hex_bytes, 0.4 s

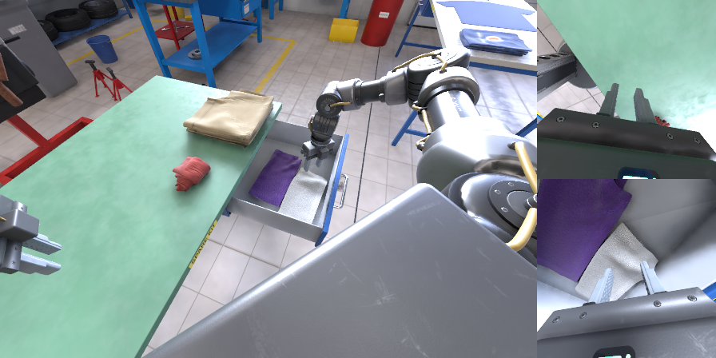R 175 630 523, -4 100 -6, 90 6 44, 47. L -377 363 97, 0 100 0, -50 0 87, 28. Base. Head -30 54. Camera 1364, 0 81 59, 100 0 0

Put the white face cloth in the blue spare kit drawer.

85C8998BA8477ED4C991E800800800800800800BF1800800800800800
